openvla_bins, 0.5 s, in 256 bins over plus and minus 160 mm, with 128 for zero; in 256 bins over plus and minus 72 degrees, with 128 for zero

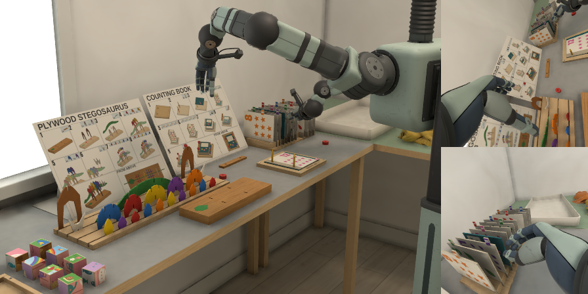R 267 -118 2281, -67 32 67, 62 -24 74, 7, tips 13 29 105, 20 48 105, 5 49 105, -8 34 55. L -37 -172 1807, 0 96 29, 22 28 -93, 81, tips 13 10 103, 18 -89 104, 3 -89 105, -11 -90 102. Base. Camera 694, 0 -96 -30

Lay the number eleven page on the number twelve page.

113 128 139 127 128 128 20 128 128 128 128 128 128 128 128 128 128 128 128 128 128 128 128 128 128 255 128 128 128 128 128 128 128 128 128 128 128 128 128 128 128
